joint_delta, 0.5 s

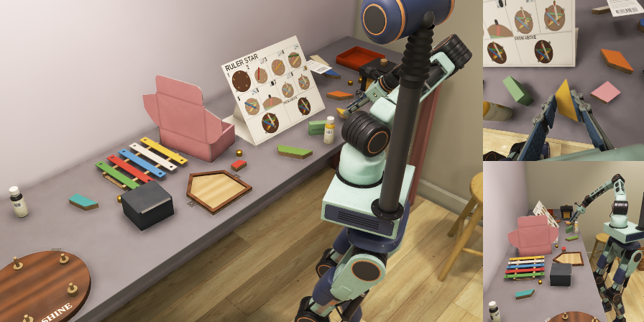R joints -53 -60 -130 96 0 37 88, 190 -537 62, 66 -5 -75, -7 -100 0, 35. Torso joints 402. Base. Camera -172 1276 1124, 35 -73 -59, -91 -41 -2

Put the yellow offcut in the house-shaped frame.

R515651563678564371585465
